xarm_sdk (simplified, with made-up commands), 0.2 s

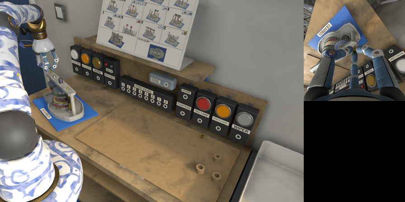R 484 458 176, 8 -2 -100, 98 16 7, 9, tips 0 -12 146, 11 7 146, -10 6 146. Base. Camera -125 -476 685, 72 42 -55, 54 -84 7
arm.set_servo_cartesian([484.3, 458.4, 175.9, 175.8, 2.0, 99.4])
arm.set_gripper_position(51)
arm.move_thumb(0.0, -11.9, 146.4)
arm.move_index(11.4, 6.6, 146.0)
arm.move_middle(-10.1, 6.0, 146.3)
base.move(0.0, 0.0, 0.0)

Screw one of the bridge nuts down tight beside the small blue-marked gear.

arm.set_servo_cartesian([484.4, 458.6, 169.6, 175.8, 2.0, 99.4])
arm.set_gripper_position(0)
arm.move_thumb(0.0, -6.0, 143.5)
arm.move_index(4.4, 2.7, 142.2)
arm.move_middle(-2.3, 1.0, 141.8)
